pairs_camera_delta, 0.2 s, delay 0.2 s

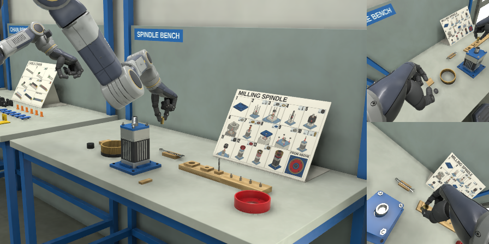R -76 -17 1568, -1 97 22, 70 -15 69, 2, tips 15 35 124, 16 60 125, 7 45 65, -10 43 58, -22 41 53. L -461 -174 1781, 17 98 -7, -86 11 -50, 8, tips 18 -30 106, 18 -64 108, 6 -44 74, -10 -40 66, -21 -39 59. Base. Camera 1382, 1 -98 -22

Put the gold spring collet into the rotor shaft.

R: position x=-85 y=-40 z=+15 rotation rx=-0.2 ry=-0.1 rz=+0.2 grip=-2 thumb thumb_x=+1 thumb_y=+10 thumb_z=-3 index index_x=+1 index_y=-9 index_z=-3 middle middle_x=+0 middle_y=+0 middle_z=-2 ring ring_x=+0 ring_y=+0 ring_z=-1 little little_x=+0 little_y=+1 little_z=-1 | L: position x=+0 y=+0 z=+0 grip=+1 thumb thumb_x=+0 thumb_y=+0 thumb_z=+0 index index_x=-1 index_y=+0 index_z=+0 middle middle_x=+0 middle_y=+0 middle_z=+0 ring ring_x=+0 ring_y=+0 ring_z=-1 little little_x=+0 little_y=+0 little_z=+0 | base forward=+0 left=+0 turn_left=+0.0
